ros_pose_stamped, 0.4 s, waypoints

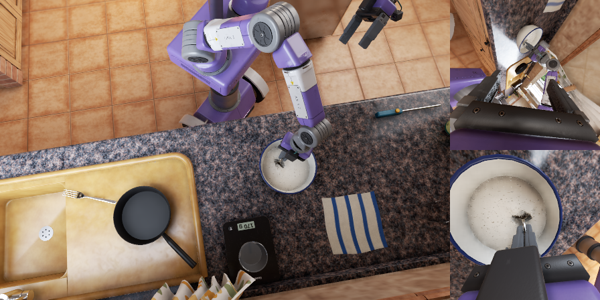R 472 -282 74, -11 -19 -98, -98 -12 14, 6. L 441 77 293, 0 -87 -49, 54 -41 73, 94. Camera 438 -582 1047, -15 19 -97, 81 59 -1
right_pose: {position: {x: 0.4718, y: -0.2823, z: 0.0742}, orientation: {x: 0.749, y: -0.653, z: 0.019, w: 0.107}}
right_gripper: {position: 0.0055}
left_pose: {position: {x: 0.4414, y: 0.0768, z: 0.2935}, orientation: {x: 0.828, y: 0.244, z: -0.145, w: 0.483}}
left_gripper: {position: 0.0938}

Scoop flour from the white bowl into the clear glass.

right_pose: {position: {x: 0.4722, y: -0.2829, z: 0.0950}, orientation: {x: 0.729, y: -0.646, z: 0.102, w: 0.200}}
right_gripper: {position: 0.0000}
left_pose: {position: {x: 0.4416, y: 0.0768, z: 0.2937}, orientation: {x: 0.828, y: 0.244, z: -0.145, w: 0.483}}
